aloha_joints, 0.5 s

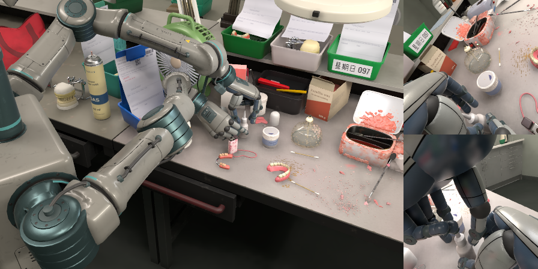R joints 98 -23 60 44 21 130 -43, 639 62 29, 76 -17 -63, -22 -98 -1, 3, tips 14 29 122, 16 61 122, 7 33 70, -8 28 64, -17 31 57. L joints 125 27 50 88 -68 -47 50, 644 60 64, 0 1 -100, -94 34 0, 25, tips 14 -28 122, 23 -67 123, 6 -68 123, -8 -31 78, -18 -32 70. Torso joints 631. Camera 29 -676 694, 44 68 -58, 84 -54 0
[2.181, 0.472, 0.880, 1.531, -1.180, -0.820, 0.873, 0.27, 0.014, -0.028, 0.122, 0.023, -0.067, 0.123, 0.006, -0.068, 0.123, -0.008, -0.031, 0.078, -0.018, -0.032, 0.070, 1.703, -0.400, 1.042, 0.773, 0.365, 2.268, -0.757, 0.03, 0.014, 0.029, 0.122, 0.016, 0.061, 0.122, 0.007, 0.033, 0.070, -0.008, 0.028, 0.064, -0.017, 0.031, 0.057, 0.631]

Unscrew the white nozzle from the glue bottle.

[2.183, 0.477, 0.877, 1.535, -1.181, -0.819, 0.874, 0.13, 0.015, -0.034, 0.122, 0.023, -0.060, 0.122, 0.006, -0.059, 0.123, -0.008, -0.031, 0.077, -0.018, -0.033, 0.071, 1.702, -0.400, 1.042, 0.772, 0.365, 2.267, -0.757, 0.00, 0.020, 0.068, 0.101, 0.024, 0.023, 0.103, 0.007, 0.033, 0.070, -0.008, 0.028, 0.063, -0.016, 0.031, 0.058, 0.631]
